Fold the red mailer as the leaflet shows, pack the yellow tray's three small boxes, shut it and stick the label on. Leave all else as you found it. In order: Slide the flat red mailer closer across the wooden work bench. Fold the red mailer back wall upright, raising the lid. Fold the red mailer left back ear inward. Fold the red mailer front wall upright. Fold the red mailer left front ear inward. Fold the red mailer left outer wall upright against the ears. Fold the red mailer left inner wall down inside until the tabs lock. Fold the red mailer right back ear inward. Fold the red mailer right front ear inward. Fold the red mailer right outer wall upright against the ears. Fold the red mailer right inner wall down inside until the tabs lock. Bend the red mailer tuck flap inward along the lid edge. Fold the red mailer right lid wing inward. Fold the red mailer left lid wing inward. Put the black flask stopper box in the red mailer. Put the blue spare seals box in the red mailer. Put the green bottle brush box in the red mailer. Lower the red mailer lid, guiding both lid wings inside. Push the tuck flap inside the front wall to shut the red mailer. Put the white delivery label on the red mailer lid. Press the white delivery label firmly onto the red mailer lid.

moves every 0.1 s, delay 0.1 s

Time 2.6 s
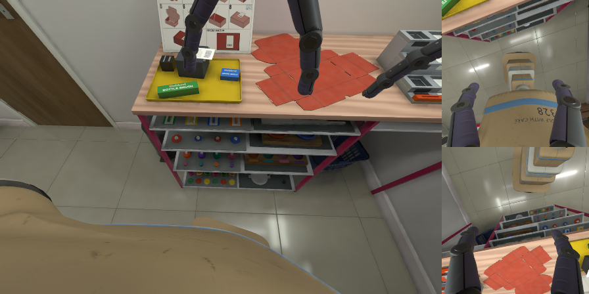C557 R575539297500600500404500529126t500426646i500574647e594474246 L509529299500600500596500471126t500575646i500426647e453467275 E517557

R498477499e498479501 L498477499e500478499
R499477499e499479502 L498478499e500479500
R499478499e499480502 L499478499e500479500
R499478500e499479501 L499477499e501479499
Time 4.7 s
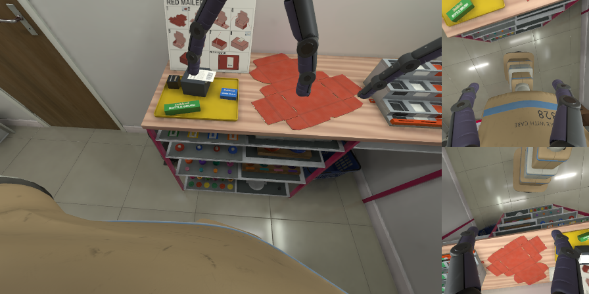C557 R576541299500600500404500529126t500426646i500574647e594474247 L509532300500600500596500471126t500575646i500426647e452466277 E517557

B524453532
B527448536
B529444539
B532438543
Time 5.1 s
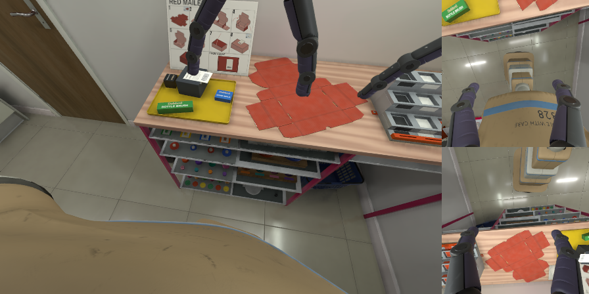C557 R576541299500600500404500529126t500426646i500574647e592474246 L509532300500600500596500471126t500575646i500426647e450466277 E517557

B533437544
B533437544
B533436544
B533436544
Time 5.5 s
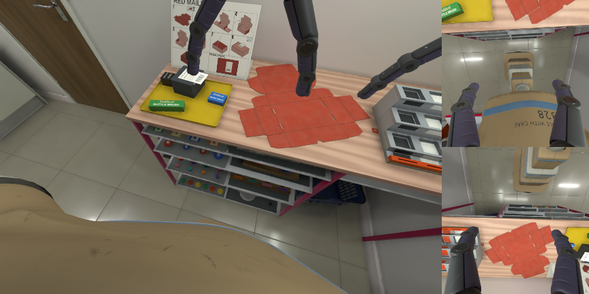C557 R576541299500600500404500529126t500426646i500574647e591474246 L509532300500600500596500471126t500575646i500426647e449466277 E517557

B532439543
B531441542
B529445538
B526449535
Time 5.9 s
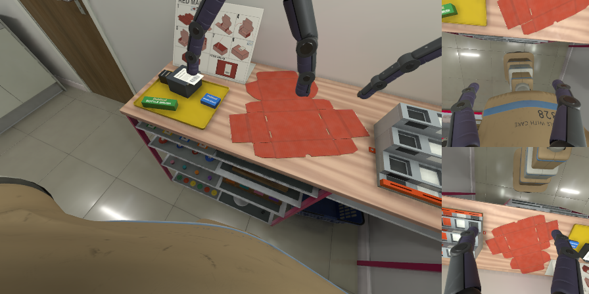C557 R575541299500600500404500529126t500426646i500574647e592474246 L509532300500600500596500471126t500575646i500426647e449466277 E517557

B523455531
B519462527
B516469521
B512477516
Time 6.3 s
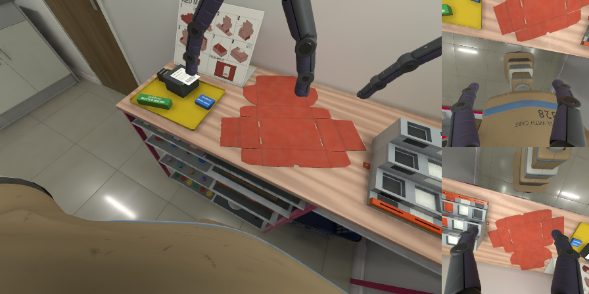C557 R575541299500600500404500529126t500426646i500574647e594474248 L509532300500600500596500471126t500575646i500426647e451466276 E517557

B507485510
L497499499 B503492505
hold
hold
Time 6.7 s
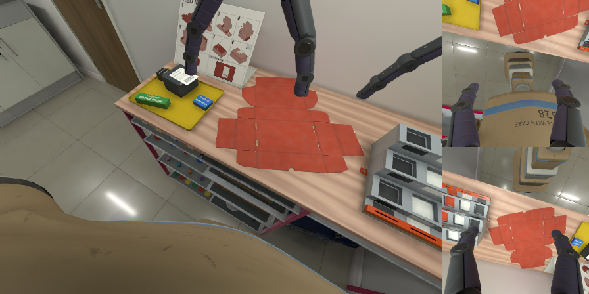C557 R575541298500600500404500529126t500426646i500574647e594474247 L508531300500600500596500471126t500575646i500426647e451466276 E517557

hold
hold
hold
hold
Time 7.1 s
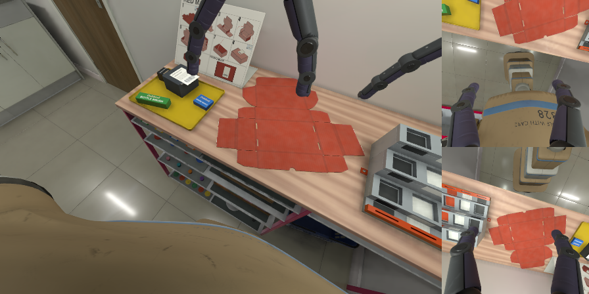C557 R576541299500600500404500529126t500426646i500574647e595474248 L509531300500600500596500471126t500575646i500426647e452466276 E517557

L501500500500498499500
L504502501500495497500
L507504503499491496500
L511505504498488495500
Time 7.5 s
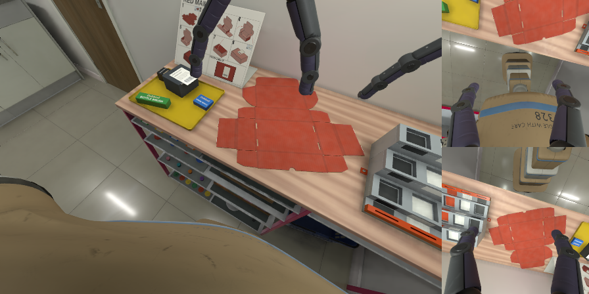C557 R575541299500600500404500529126t500426646i500574647e595474248 L511532301502600500597498475126t500575646i500426647e452466278 E517557

L515506506497485494500
L518507507496481492500e500509522
L521508507495477490500e498511525
L524509508493473489500e498515529
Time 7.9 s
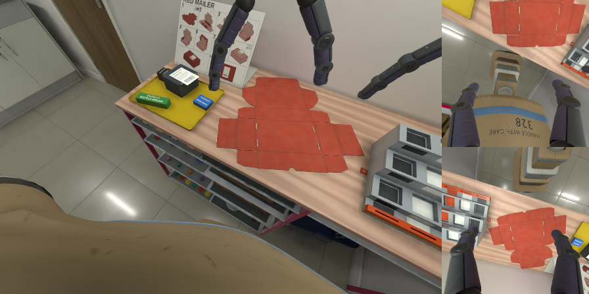C557 R575541299500600500404500529126t500426646i500574647e595474247 L518536304512599496599488500126t500575646i500426647e453469285 E517557

L526509510490470488500e499519532
L528508513487466487500e498522534
L530507515484462487500
L530507517481459487500
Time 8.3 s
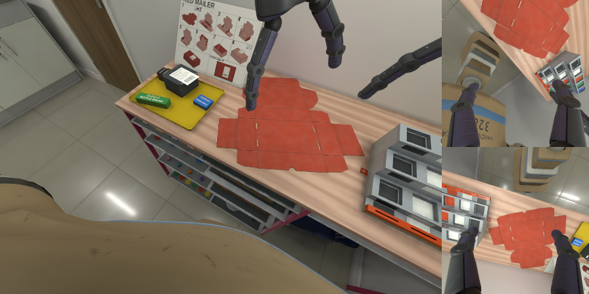C557 R575541299500600500404500529126t500426646i500574647e595474247 L531540309531595491585476546126t500575646i500426647e452477298 E517557

L529506520477455486500
L528506525473452486500
L525506530469450487500
L521508535465449488500
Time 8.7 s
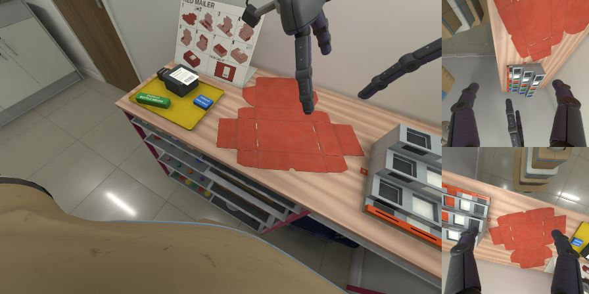C557 R575541298500600500404500529126t500426646i500574647e595474247 L544542318555582488534491594126t500575646i500426647e450490312 E517557

L516510540461447488500
L510513546459446488500
L503518550457446488500
L497524553455447488500
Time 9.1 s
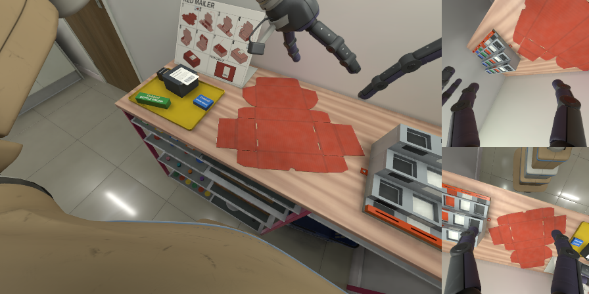C557 R575541298500600500404500529126t500426646i500574647e595474247 L551547336575567497463545581126t500575646i500426647e447509323 E517557

L489530554455448489500
L482535554455448489500
L475540552456448489500
L470544547459451489500
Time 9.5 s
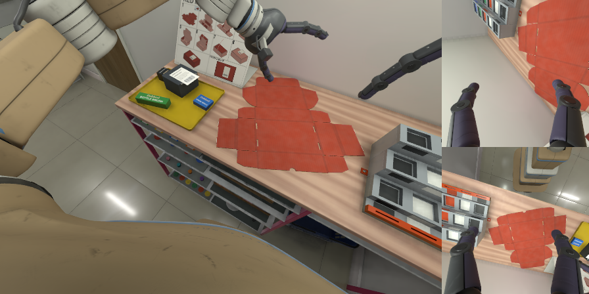C557 R575541298500600500404500529126t500426646i500574647e596474247 L546561360580558516442581496126t500575646i500426647e441529328 E517557

L465548543462453489500
L461548537466455490500
L459549532468457491500
L459547525472461491500
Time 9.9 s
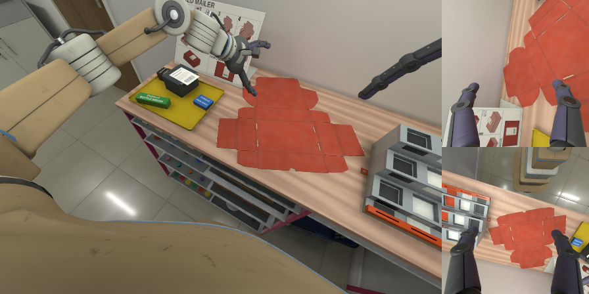C557 R575541298500600500404500529126t500426646i500574647e596474247 L531582379571561536483564425126t500575646i500426647e435546327 E517557

L460544520476464492500
L461540515479467493500
L466533510483472495500
L470529506487477496500
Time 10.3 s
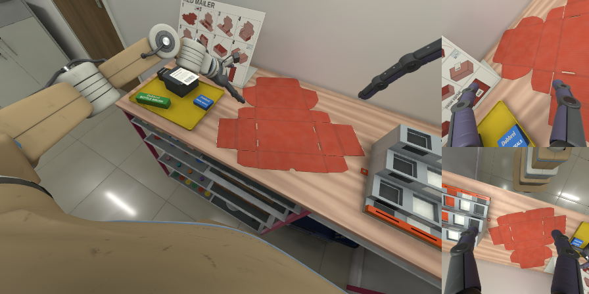C557 R575541298500600500404500529126t500426646i500574647e596474247 L514601387557568546531534411126t500575646i500426647e429558324 E517557

L478521503491483497500
L484515502493487498500
L491507501496493499500
L496502499499497500500
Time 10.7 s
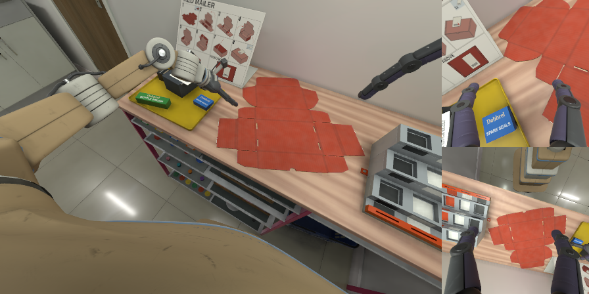C557 R575541298500600500404500529126t500426646i500574647e596474247 L505610390549572549552521417126t500575646i500426647e427563322 E517557

hold
hold
hold
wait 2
L501497497
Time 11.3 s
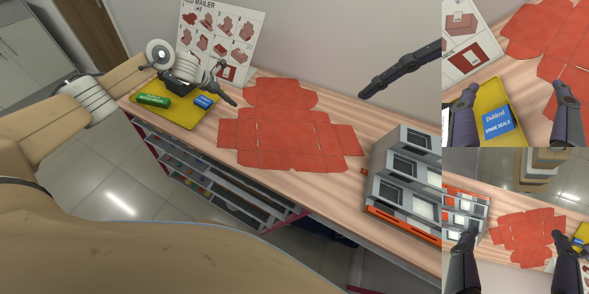C557 R575541298500600500404500529126t500426646i500574647e596474247 L504610390548573550553521418126t500575646i500426647e426564321 E517557

hold
hold
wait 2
R498501502501500501500
R496504509502501502500
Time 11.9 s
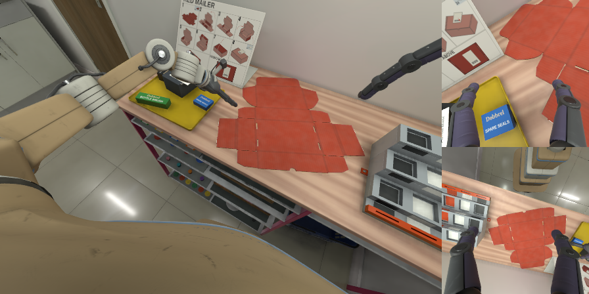C557 R575541298500600500404500529126t500426646i500574647e596474247 L504610389548573550553521418126t500575646i500426647e426564321 E517557

R492508518504502503500
R488512527507503506500e509517519 L500498499
R483516536509505509500e514524524
R479518544511508513500e516530526
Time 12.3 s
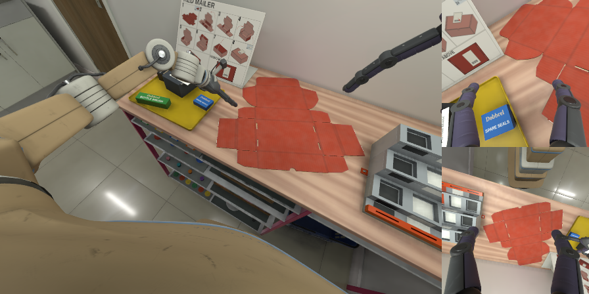C557 R573544304497600504405496531126t500426646i500574647e597478252 L504610389548573550553521418126t500575646i500426647e427564321 E517557

R477518550513513516500e517536527
R476517556514518520500e519543527
R479515560513524524500e519548525
R487513562512530528500e520553521
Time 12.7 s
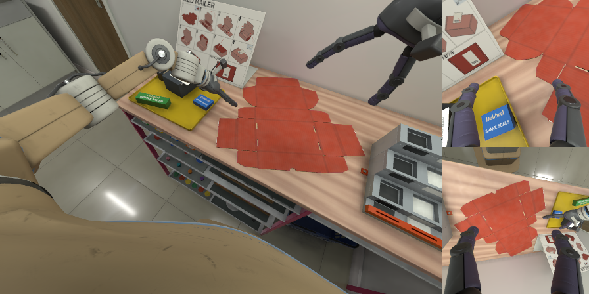C557 R562552328476594524416468544126t500426646i500574647e604492263 L504610389548573550553521418126t500575646i500426647e426564321 E517557

R498513565511536532500e520558518
R514514564508541533500e519561512
R532520560505547534500e517566508
R550528552502550534500e516564501
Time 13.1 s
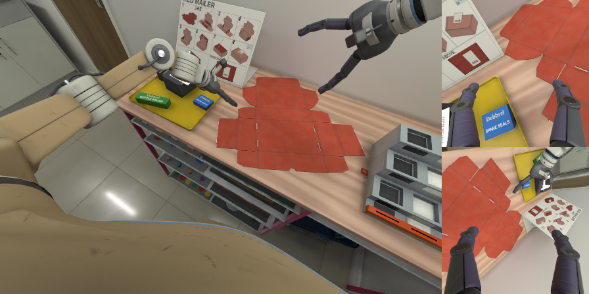C557 R560558355459575551466435568126t500426646i500574647e611514270 L504609389548573550553521418126t500575646i500426647e426564321 E517557

R565536541500551532500e513561495
R575544528498550529500e511555490
R581551514497549526500e508553488
R577552500496545521500e506544486
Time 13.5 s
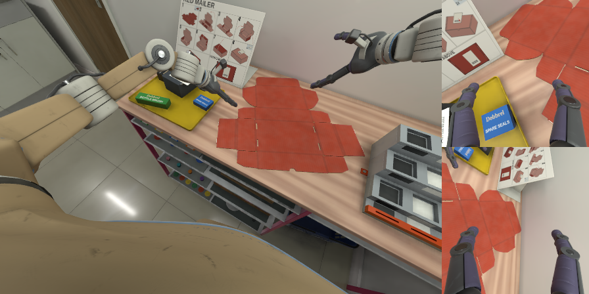C557 R585573374475560576547439564126t500426646i500574647e616538269 L504610389548573550553521418126t500575646i500426647e426564321 E517557

R571551490495540517500e503537486
R560545484496534514500
R547537483497527510500
R533526485498519506500
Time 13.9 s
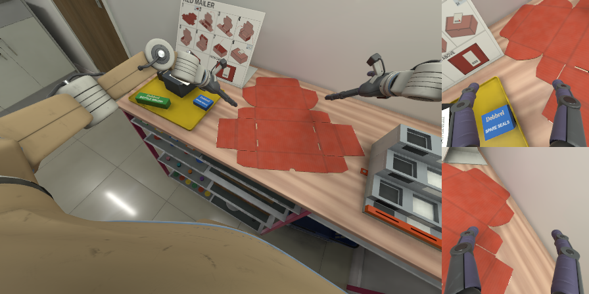C557 R615594373503563578588461528126t500426646i500574647e619554262 L504610389548573550553521418126t500575646i500426647e426564321 E517557

R518514490499511503500
hold
hold
hold
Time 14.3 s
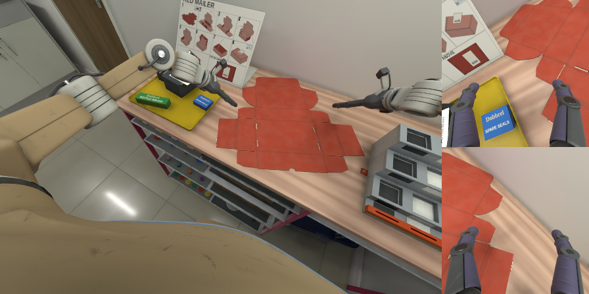C557 R625602369513565575594467512126t500426646i500574647e620558260 L504610389548573550553521418126t500575646i500426647e426564321 E517557

hold
hold
hold
R499496497
R498496497
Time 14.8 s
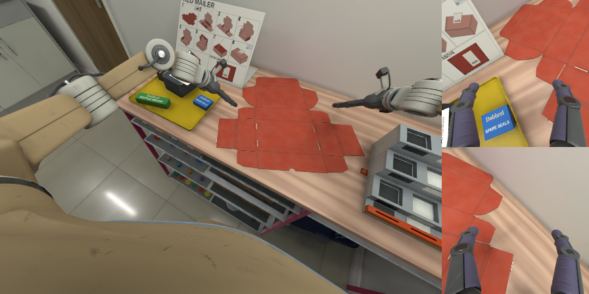C557 R625602369514565575594467512126t500426646i500574647e620558260 L504610389548573550553521418126t500575646i500426647e426564321 E517557

hold
hold
hold
R498513499499501500500t500509500i500491500 L505505489500498501500t500491500i500510500
R497528500498503501500t500512500i500488500 L511512479500497502500t500488500i500512500
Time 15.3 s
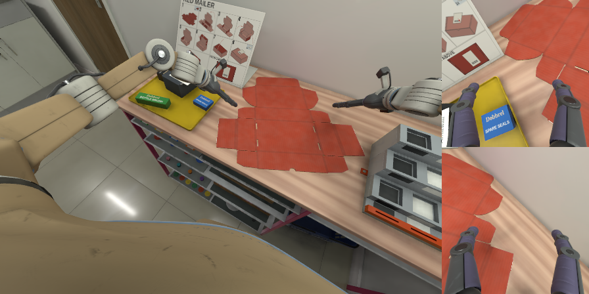C557 R624601369514565575594467512126t500426646i500574647e620558259 L504610389548573550553521418126t500575646i500426647e426564321 E517557

R496535500498504501500t500511500i500489500 L514516474500496503500t500489500i500511500
R495532500499503501500t500508499i500490499 L514514476500496502500t500491499i500510499
R497520499500502500500t500507500i500489500 L508509484500497501500t500493500i500511500
R498506499t500506500i500489500 Lt500494500i500511500
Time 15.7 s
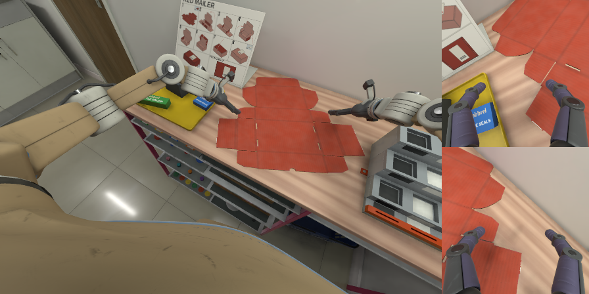C557 R623615369516567572595469508105t500438646i500561647e615563261 L509616380543574552557522421105t500561646i500439647e429569319 E517557

Rt500506500i500488500 L499499498t500494500i500512500
Rt500507500i500489500 Lt500494500i500512500
Rt500507500i500489500 Lt500493500i500512500
Rt500508500i500488500 Lt500492500i500512500
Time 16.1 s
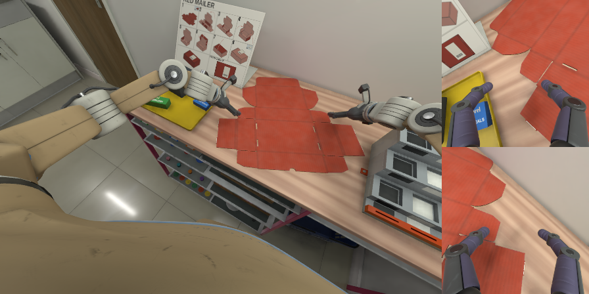C557 R623617369516567573595468508084t500446646i500547647e615564261 L510617379542574552558523422084t500553646i500453647e429570318 E517557

Rt500508500i500488500 Lt500492500i500512500
Rt500508500i500488500 L498499500t500492500i500512500
Rt500508500i500488500 Lt500492500i500512500
Rt500508500i500488500 Lt500491500i500512500
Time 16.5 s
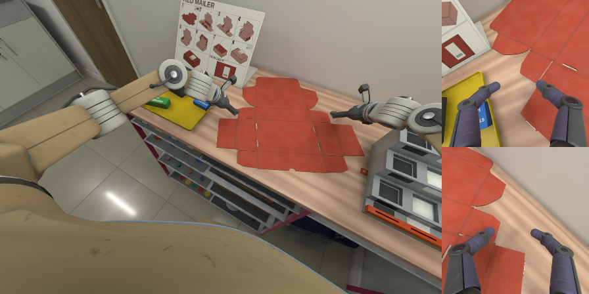C557 R623617369516567573595469508061t500456646i500534647e615564261 L510617379542574552558523422061t500544646i500467647e429570318 E517557

Rt500511500i500487500 Lt500488500i500512500
Rt500512500i500487500 Lt500488500i500512500
Rt500512500i500493500 Lt500488500i500506500
Rt500512500i500494500 Lt500488500i500506500
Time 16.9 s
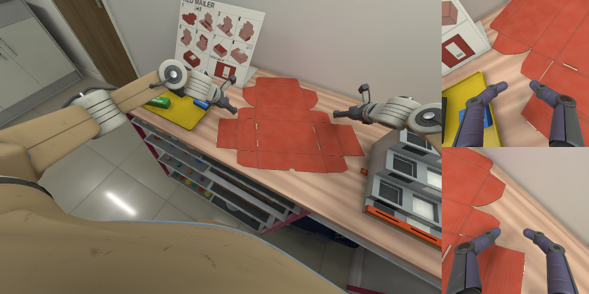C557 R623617369516567573595469508035t500468646i500520647e615564261 L510617379542574552558523422034t500531646i500480647e429570318 E517557

Rt500513500i500496500 Lt500488500i500504500
Rt500504500i500497499 Lt500496499i500503499
Rt500509497i500484494 Lt500491497i500516494
Rt500504500i500499500 Lt500496500i500501500
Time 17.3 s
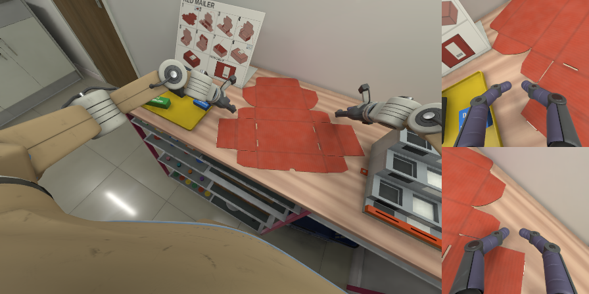C557 R623617369516567573595469508015t500482646i500514647e615564261 L510617379542574552558523422016t500518646i500486647e429570318 E517557

R499503498t500509497i500490496 L499503498t500492498i500511496
R499516497t500499501i500507502 L499516499t500501502i500493503e501502499
R498524497t500500501i500505502 L499525499500501500500t500500501i500495502
R498522498 L499522499
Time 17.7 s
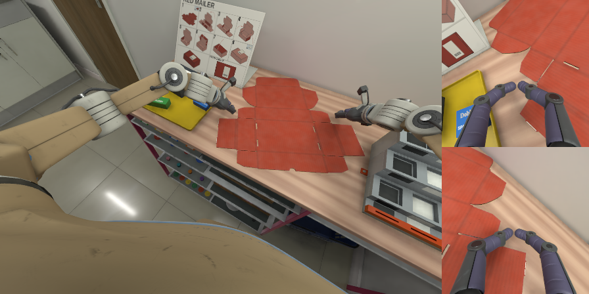C557 R623620369516567572595469508001t500488644i500506644e614566261 L510620379542574552558523422001t500512645i500494644e429571318 E517557

R499515497 L499515498
R498511497 L499512497
R497508495i500501500 L499508496
R496503491 L499503495
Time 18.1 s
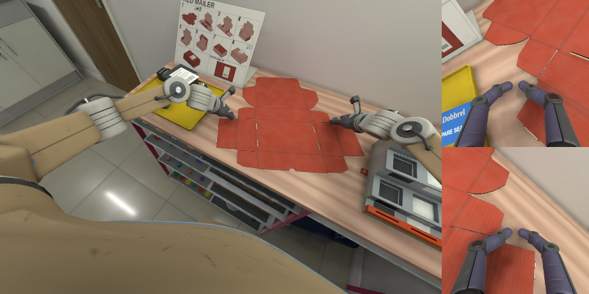C557 R623628369516567573595469508009t500487646i500512647e611569262 L510628379542574552557523421009t500513646i500488647e429573316 E517557

R494500486 L498501494
R490500484t500498501 L499501492
R488500484499500500500t500497501 L498500492t500503501
R486500483499499500500 L496500492
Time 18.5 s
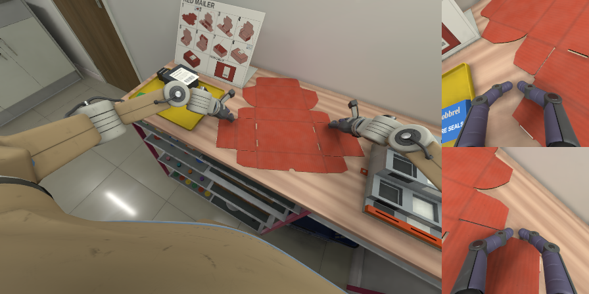C557 R620629365516567573595468507007t500489645i500513647e614571257 L510629377543574552557523421007t500511645i500488647e428574315 E517557

R483499481t500496501e508503488 L494500493t500504502
R481500478499498500500t500496501 L493500493t500504502
R480500475498497501500t500495501 L492500494t500505502
R483500472498496501500 L491500494
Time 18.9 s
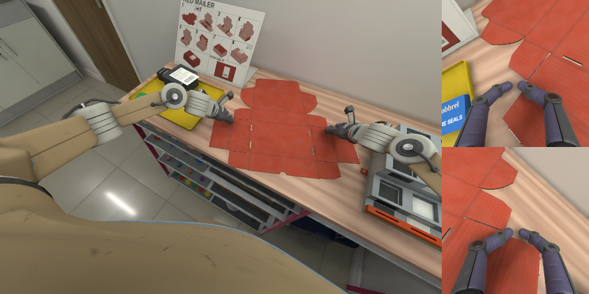C557 R615629359516567573595469508008t500488645i500513647e617573251 L509629375543574552557523421008t500512645i500488647e426575315 E517557

R485499471498496501500t500494502 L490500495499501500500
R487499470498496500500t500493503 L489500496t500506502
R488499470499497500500t500493503 L487501497499502500500
R488500469498497500500e511497481 L486501497499502500500
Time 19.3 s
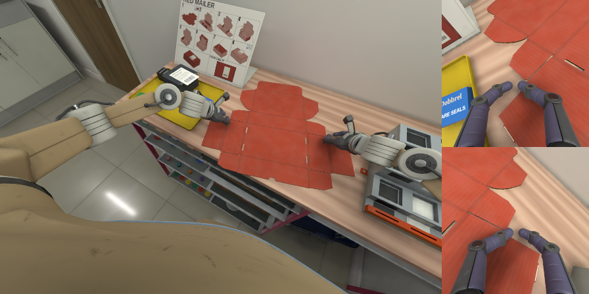C557 R608629347511569572594470514008t500488645i500513647e622575242 L505629374543574551557522421008t500513646i500488647e422575314 E517557

R489501469498496501500t500495502 L485502496498503500500t500504501
R490501469498496500500 L485502495497504499500
R490501468498496500500 L487502492496505499500
R490501468498497500500t500496501 L491502488496506499500t500502501
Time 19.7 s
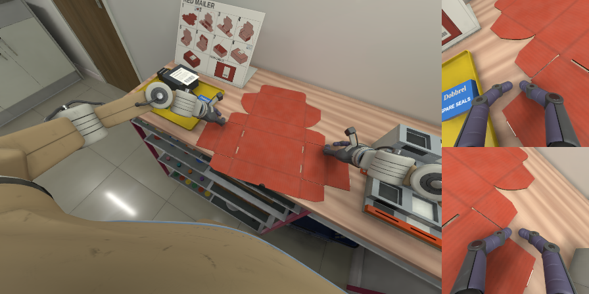C557 R604629335508570571594471519011t500486646i500513647e627573234 L500629373547574548554519418011t500515646i500488647e417575313 E517557

R490501469498497500500 L494502486496506499500
R491501468498497500500t500497501 L497502485496505500500
R491501468498497500500 L499502485497503500500e497498501
R492501468498497500500 L500501485498503500500t500503501
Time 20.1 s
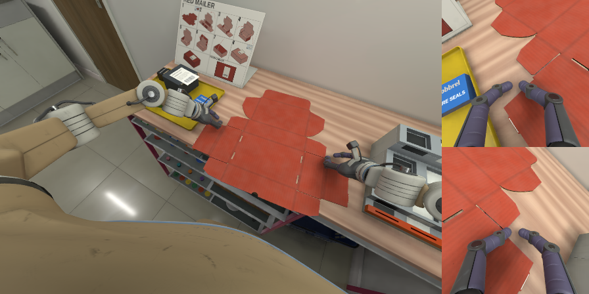C557 R601629324505571570593471523011t500485646i500513647e630572225 L498629369551575541548514414010t500514646i500488647e413574312 E517557

R492501470498497500500 L500501486
R493501471498497500500t500498501e506489486 L500501487
R494501475 L499501490499501500500
R495501479 L499501491
